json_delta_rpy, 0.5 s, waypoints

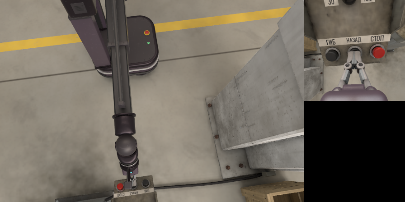R 11 -1097 1059, -2 -68 -73, -100 3 0, 0. Camera 93 -1050 2007, 4 27 -96, 99 -14 0

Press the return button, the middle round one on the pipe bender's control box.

{"arm": {"position": {"x": 0.0, "y": 0.0, "z": -2.4}, "rotation": {"roll": 1.8, "pitch": -0.1, "yaw": 0.0}}}
